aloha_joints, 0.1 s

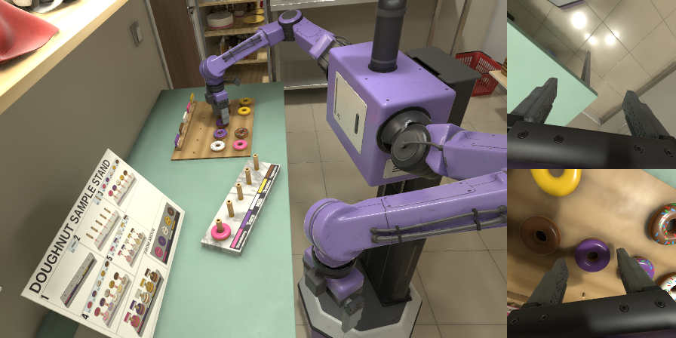R joints 133 79 34 100 -59 -89 21, 458 -469 49, 0 0 -100, -35 93 0, 70. L joints 31 125 146 127 89 89 -172, 334 440 171, 0 0 -100, -34 94 0, 94. Torso joints 777. Base. Camera 472 741 780, -7 -76 -65, -98 18 -10
[0.550, 2.180, 2.546, 2.215, 1.553, 1.559, -3.002, 1.00, 2.320, 1.385, 0.585, 1.737, -1.029, -1.559, 0.374, 0.75, 0.777, 0.000, 0.000, 0.000]

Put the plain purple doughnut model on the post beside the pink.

[0.549, 2.179, 2.547, 2.215, 1.553, 1.559, -3.002, 1.00, 2.296, 1.376, 0.578, 1.735, -1.047, -1.519, 0.363, 0.75, 0.777, 0.000, 0.000, 0.000]
